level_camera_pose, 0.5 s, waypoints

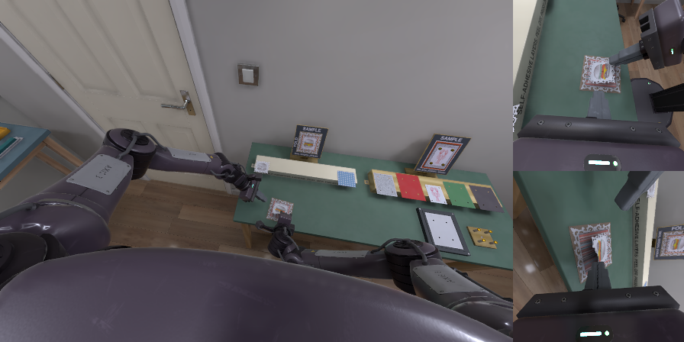R 121 795 273, 21 68 70, 21 -73 65, 1. L 32 763 339, 62 76 -19, -29 0 -96, 0. Base. Camera 827, 0 84 54, 100 0 0
R530699318521568570521427565001 L508691335562576481471500404000 B500500500

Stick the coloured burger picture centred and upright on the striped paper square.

R530699318521568570521427565000
